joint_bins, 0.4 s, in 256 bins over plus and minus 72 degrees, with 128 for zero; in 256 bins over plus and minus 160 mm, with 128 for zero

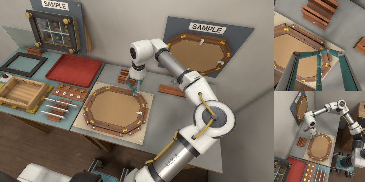R joints 136 37 -115 87 -60 86 -46, 600 -121 928, -4 8 -100, -2 -100 -8, 4, tips 0 -4 197, 9 4 199, -11 3 198. Torso joints 173. Base. Camera 186 -238 1583, 53 13 -84, 25 -97 1

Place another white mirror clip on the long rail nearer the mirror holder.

123 86 120 99 126 150 130 0 128 128 128 128 128 128 128 128 128 129 128 128 128
